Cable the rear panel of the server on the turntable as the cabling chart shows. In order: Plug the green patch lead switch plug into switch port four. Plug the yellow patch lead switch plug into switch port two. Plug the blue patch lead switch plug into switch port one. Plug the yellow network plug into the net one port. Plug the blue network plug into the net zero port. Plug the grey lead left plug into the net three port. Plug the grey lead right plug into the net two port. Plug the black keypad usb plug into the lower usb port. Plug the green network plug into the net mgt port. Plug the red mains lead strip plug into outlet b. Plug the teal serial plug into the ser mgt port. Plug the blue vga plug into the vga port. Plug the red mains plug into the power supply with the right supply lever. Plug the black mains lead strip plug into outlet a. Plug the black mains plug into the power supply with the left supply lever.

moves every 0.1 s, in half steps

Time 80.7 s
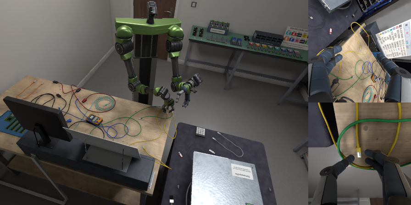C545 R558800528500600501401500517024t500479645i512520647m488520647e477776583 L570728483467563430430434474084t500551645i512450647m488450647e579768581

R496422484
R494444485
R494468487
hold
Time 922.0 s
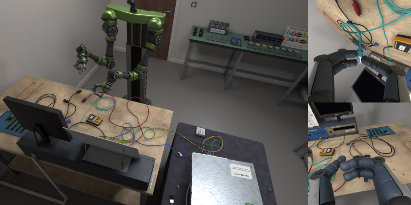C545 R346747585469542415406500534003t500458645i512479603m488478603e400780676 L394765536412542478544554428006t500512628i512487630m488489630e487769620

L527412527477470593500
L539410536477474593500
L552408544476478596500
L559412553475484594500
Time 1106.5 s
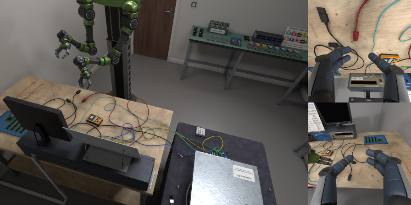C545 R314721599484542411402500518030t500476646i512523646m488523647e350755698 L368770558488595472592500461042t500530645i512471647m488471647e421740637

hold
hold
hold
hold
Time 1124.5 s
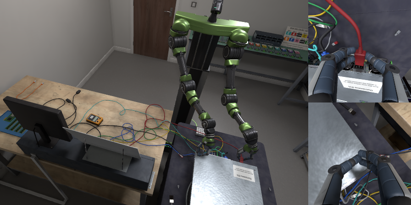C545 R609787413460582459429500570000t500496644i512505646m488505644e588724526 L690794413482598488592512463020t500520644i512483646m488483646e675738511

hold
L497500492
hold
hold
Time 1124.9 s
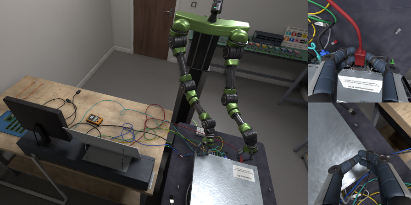C545 R609787412460582459429500570000t500496644i512505646m488505644e588724526 L689794411483598488592511463020t500520644i512483646m488483646e674737510

hold
L496500499502500500500
L494500499
L494500497
L493504495
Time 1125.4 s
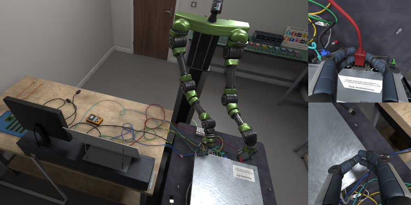C545 R609787412460582459429500570000t500496644i512505646m488505644e588724526 L689794411484598489592511463020t500520644i512483646m488483646e674737509

Rt500501500 L495504493
Rm500498502 L497506492
hold
hold
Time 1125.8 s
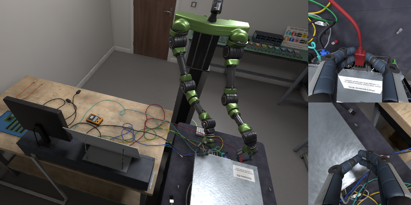C545 R609787413460582459429500570000t500496644i512505646m488504644e588724526 L689794411484598489592511463019t500520644i512483646m488483646e674737509

hold
hold
L500498496
L501496496
L503494496
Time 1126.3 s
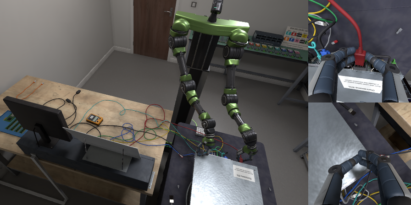C545 R609787413460582459429500570000t500496644i512505646m488504644e588724526 L689794411484598489592511463020t500520644i512483646m488483646e674737509

L505492495
L505492493
L503492494
L501496496496496500500
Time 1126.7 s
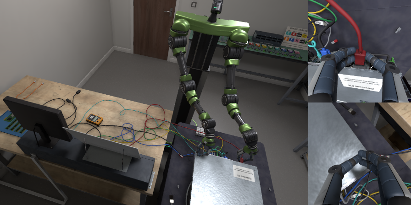C545 R609787413460582459429500570000t500496644i512505646m488504644e588724526 L689793410483598489592511463019t500520644i512483646m488483646e674736508

Rt500500499 L498500498490492503500t500473487i500523489m500522490
Rt500500499 L498504498487488508500t500477490i500521491m500520492
Rt500499500m500499502 L496506499485486510500m500519492
Rt500500501 L496508499487488508500t500480492i500519492m500518493
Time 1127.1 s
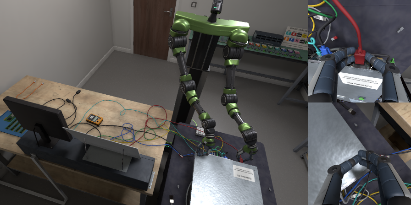C545 R609787412460582459429500570000t500496643i512505646m488504644e588724526 L689793410481596482594513468020t500519644i512482646m488483646e674738511

L496506497489490505500
Rt500501500 L493506495492492501500t500477490i500522490m500520492
L493506495494496499500t500474488i500525488m500523490
Lt500471485i500527486m500525488
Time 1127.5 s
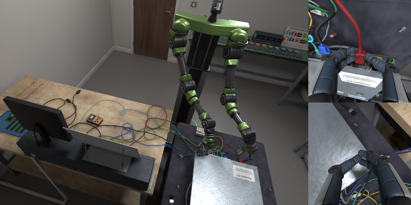C545 R609787412460582459429500570000t500496644i512505646m488505644e588724526 L688794410481595477595512471019t500519644i512482646m488483646e674740513

Lt500473487i500525488m500523490
Lt500478491i500521491m500518493
Lt500475489i500523489m500521491
Lt500472487i500526488m500523490
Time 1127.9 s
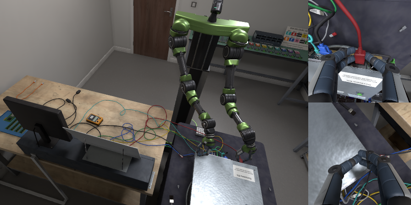C545 R609787412460582459429500570000t500496644i512505646m488505644e588724526 L688794410481595476595512471019t500519644i512482646m488483646e674740513

Lt500471485i500527487m500524489
hold
hold
hold
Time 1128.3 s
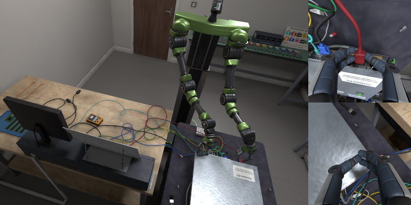C545 R609787412460582459429500570000t500496644i512505646m488505644e588724526 L688794409481595476595512471019t500519644i512482646m488483646e674740513

L498502498
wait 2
L497502494
L497504490
Rm500498502 L495504489
L494502487
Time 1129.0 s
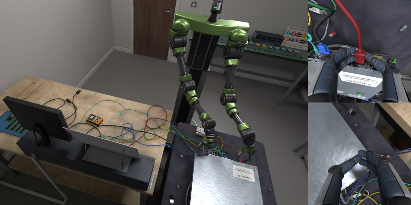C545 R609787412460582459429500570000t500496644i512505646m488505644e588724526 L688794409481595476595512471019t500519644i512482646m488483646e673739513

L494502487
L494502487
L494502487
R492526503 L494502483
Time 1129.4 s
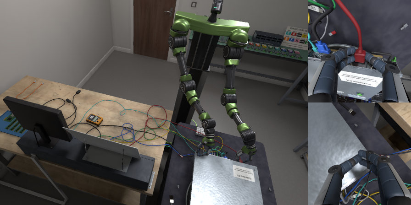C545 R609787412460582459429500570000t500496644i512505646m488505644e588723526 L687794408481595476595512471019t500519644i512482646m488483646e673738511

L492502481
L491502477500500500500
hold
R492526499 L489502477t500470484i500525489
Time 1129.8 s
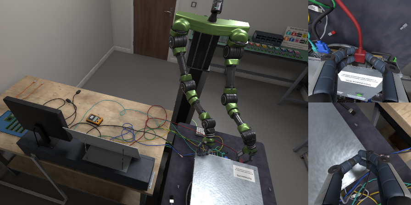C545 R609787413460582458428500570000t500496644i512505646m488503644e588724526 L688794407481596477595512471019t500519644i512483646m488483646e674737510

hold
hold
Rm500500502
R490526497
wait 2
L488502483
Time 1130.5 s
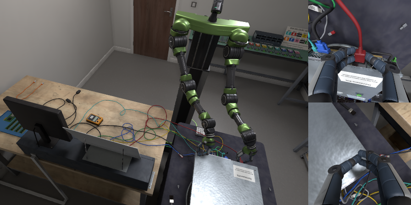C545 R609787413460582458429501570000t500496644i512505646m488503644e588724526 L688794407482596477595512471019t500519644i512483646m488483645e674737509

R492526499 L488502487
Rt500500499 L491502491
L491502493
Rm500501503 L493502495
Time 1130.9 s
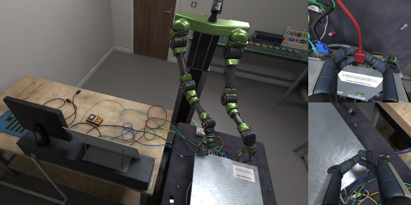C545 R609787413460582459429500570000t500495644i512505646m488503644e587724526 L688794407481595477595511471019t500519644i512482646m488483645e673738510

R494526501
Rt500501500
Rm500501502
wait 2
L496502499t500484493i500513495m500513495
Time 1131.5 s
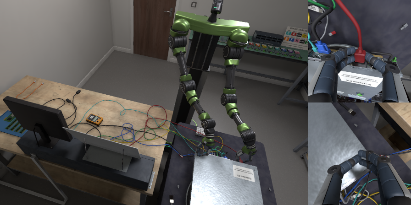C545 R609787412460582459429500570000t500495644i512505646m488504644e588724526 L687794407481595476595512471019t500519644i512482646m488483646e673738511

L496502502t500501500i500501500m500501500
L499502504t500501500i500499500m500499500
Lt500502500i500497500m500497500
Lt500502500i500496500m500496500
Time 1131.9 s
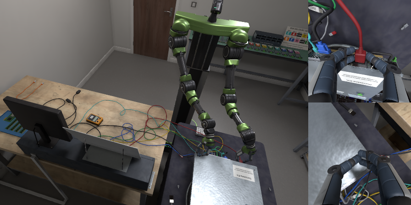C545 R609787412460582459429500570000t500496644i512505646m488504643e588724526 L687794408481595476595511471025t500523644i512480646m488481646e673739512

L500500502t500507500i500491500m500491500
L500494504t500509501m500491501
L503488506t500505501i500494500
Rm500499502 L505480509
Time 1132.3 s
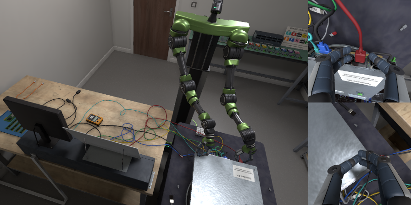C545 R609787412460582459429500570000t500496644i512505646m488505643e588724526 L687794409481595476595511471040t500530645i512473646m488473647e673739513

R497524504 L508468513
R499518504 L515442524
R500510504500500500500 L521414538
R502496504t500501500 L524394547
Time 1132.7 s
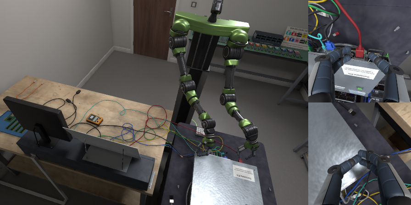C545 R609787412460582459428500570000t500496644i512505646m488505644e588724526 L690784413481595476595511471041t500530645i512472646m488472647e674741515

R502480504m500498502 L524390551
R502444504 L517418540
R500412504 L509450527
R499418506
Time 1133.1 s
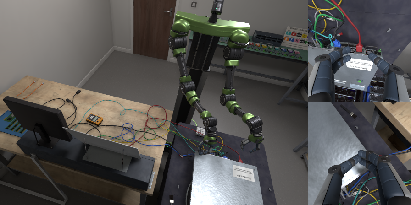C545 R610781412460582459428500570000t500495644i512505646m488504646e587726528 L693773418481595476595511471041t500530645i512472646m488472647e675743519

R497448506
Rt500502500
hold
hold
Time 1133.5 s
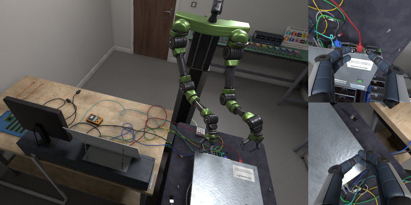C545 R609774412460582459428500570000t500496645i512505646m488504646e587727529 L693771419481595477595512471041t500530645i512472646m488472647e675743519

hold
hold
Rm500498499
R497498504
R495498505 L499494506
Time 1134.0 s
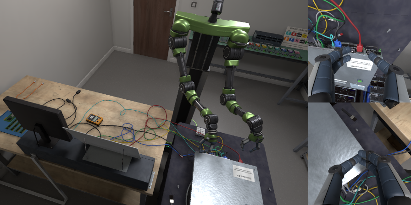C545 R609774412460582459429500570000t500496645i512505646m488504646e587727529 L693771419481595477595512471041t500530645i512472646m488472647e675743519

R495498505
hold
hold
hold
R487492506500502498500 L470500500497494504500
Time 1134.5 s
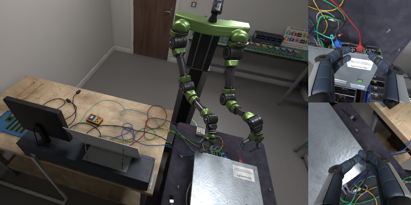C545 R609774413460582459429500570000t500496645i512505646m488504646e587727529 L693771419481595477595512471041t500530645i512472646m488472647e675743519

R473486509503504496500 L437502496489486509500
R455478514507510491500 L400504492479470523500
R441470515512514486500 L374506491468456538500
R428462519514516482500 L352504490464444549500
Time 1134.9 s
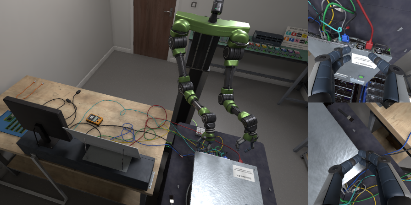C545 R604772414461584463431500573000t500496645i512505646m488504646e584729530 L680772417476591465597519482041t500530645i512472646m488472647e672745522

R420456520516514480500 L340502490467438557500
R412454523516512480500 L336496490471434562500
R408452525514510480500 L340494492478432565500
R407448528512506480500 L346494495486432566500
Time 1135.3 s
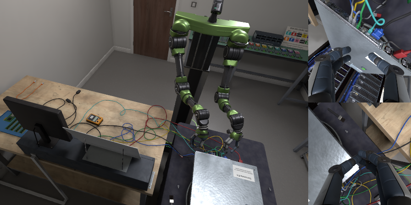C545 R591765417468591473437502578000t500496645i512505646m488504646e577730529 L655771414466573441588548509041t500530645i512472646m488472647e665748528

R403446528508504481500 L353494498494430565500
R399442531506500483500 L359496501502430564500
R395442531502498484500 L364498507510428561500
R391440534498496486500 L366500510519428558500
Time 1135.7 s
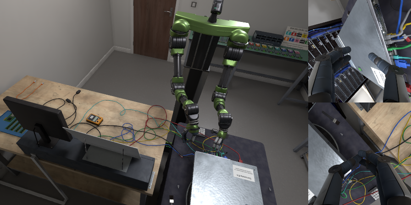C545 R576757421477594476438505578000t500496645i512505646m488504646e568733530 L632771413469560427557574536041t500530645i512472646m488472647e660748529

R389438534496494486500 L369502516527428555500
R386436538493490491500 L370504524533428552500
R382434541489488493500 L371506532538426548500
R378432543485486496500 L372504542543426541500
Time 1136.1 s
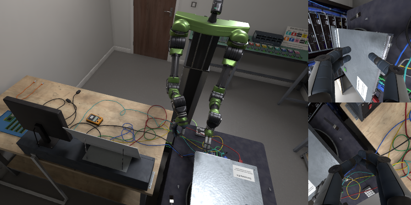C545 R558747426484595472435512575000t500496645i512505646m488504646e559735533 L612771416480564426515577563041t500530645i512472646m488472647e652744524

R376430543482486500500 L373502550549426536500
R373430546478486505500 L373498562554426530500
R373428548477486509500 L372494572558426525500
R371426550473486513500 L371488584559426519500
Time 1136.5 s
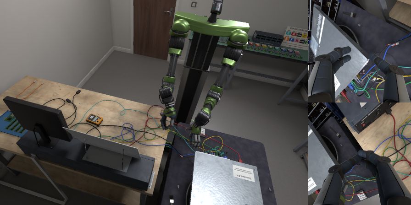C545 R541738432486591462430518569000t500496645i512505646m488504646e549737537 L594772423493578438478559577041t500530645i512471646m488472647e641738517

R371426552472486516500 L373482594558426513500
R372426554470486522500 L372478606558426509500
R374424554471488526500 L373476616555424507500
R378426553471490530500 L376476622553422506500
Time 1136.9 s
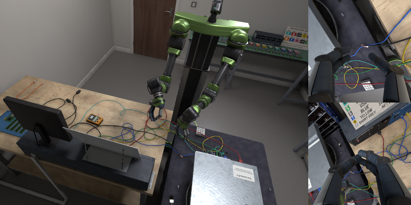C545 R517724440481582445422522559000t500496645i512505646m488504646e540739542 L571770440508595469439529573041t500530645i512471646m488472647e629729513

R384428553472492532500 L379478626553422504500
R390432552474494533500 L381480628549420502500
R395434549476496535500 L381486630547420502500
R399438547478498537500 L383492629545418505500
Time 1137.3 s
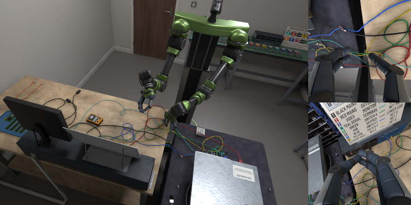C545 R499713448470568433417516553000t500496645i512505646m488504646e533739546 L552767460514599500412512546041t500530645i512471646m488472647e619723514

R404442542481498539500 L384498625541418507500
R416448539485500538500 L395502612537420509500
R430454533486502534500 L409504596534426512500
R449466524491502525500 L432504573524446511500
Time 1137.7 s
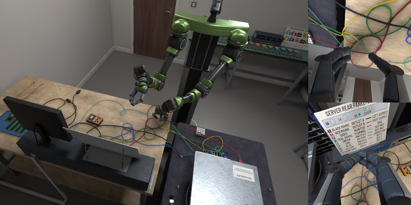C545 R484705453459554427414504552000t500496645i512505646m488504646e528739549 L534767479505597525400503506041t500530645i512471646m488472647e615724520

R466476516 L454502550
R483484510 L475500529
R493492505 L490500515502496502500
L497500506
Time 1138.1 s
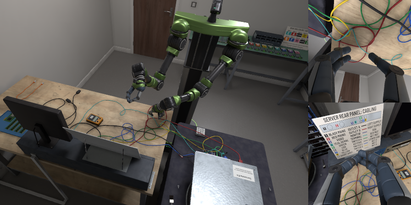C545 R479702455455550426415500552000t500496645i512505646m488504646e527738550 L528768485498595531400500493041t500530645i512471646m488472647e614725523

hold
hold
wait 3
R506498501t500501499 L506498501
R508498501 L508500499
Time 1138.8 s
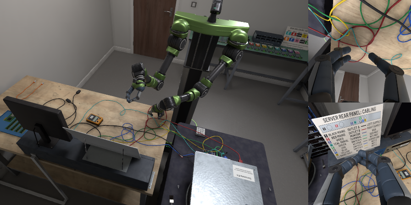C545 R479702455455550426415500552000t500496645i512505646m488504646e526738550 L527768485498595531400500493041t500530645i512471646m488472647e614725522

hold
Rm500499500
L504498501
R504496501
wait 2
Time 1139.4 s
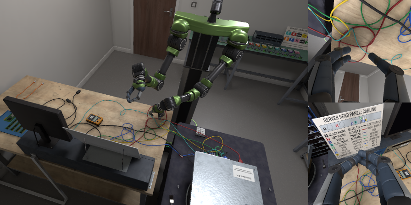C545 R479702455455550426415500552000t500496644i512505646m488504646e527738550 L528768485498595531400500493041t500530645i512471646m488472647e615726522

B500499500
B500495498
Rm500498499 B500487495
B499478492
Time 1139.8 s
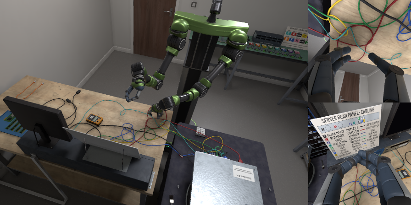C545 R476701457454550427415499553000t500496644i512505646m488504646e524738551 L524768486498595531400500494041t500530645i512471646m488472647e612725523

B499469490
B498461487
B498454484
B498449482
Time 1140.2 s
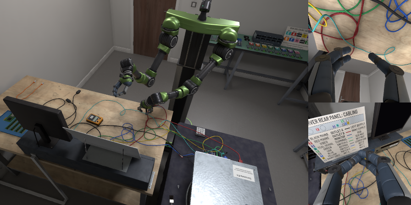C545 R452702469451550429417500556000t500496644i512505646m488504646e507738559 L502768496499595531400500498041t500530645i512471646m488472647e594725528

B498446481
B497443480
R504498501t500502500 B497441480
B498441480
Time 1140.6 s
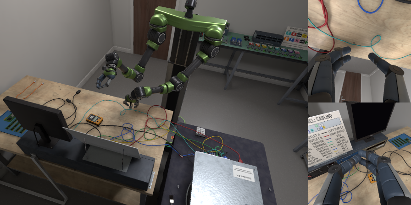C545 R425702484447550431420500561000t500496644i512505646m488504646e482738573 L476768508501595531400500503041t500530645i512471646m488472647e566725537

B498442480
Rt500502499 B497445480
B497449482
B498454484
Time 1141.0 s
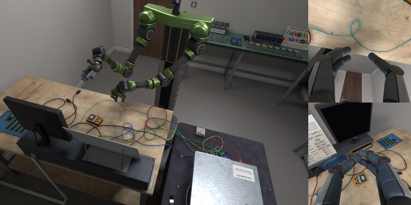C545 R393702504443550435424500565000t500496645i512505646m488504646e458738588 L445768526503595531400500509041t500530645i512471646m488472647e540726547

B499461486
B499468489
B499477492
B500485495
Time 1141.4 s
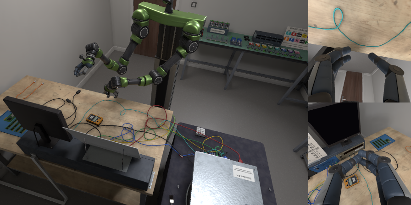C545 R378702515441550436426500568000t500496645i512505646m488504646e444738598 L431768534504595531401500512041t500530645i512471646m488472647e525726554

B500493497
Rt500501499 B502494498
B505489496
B508479492
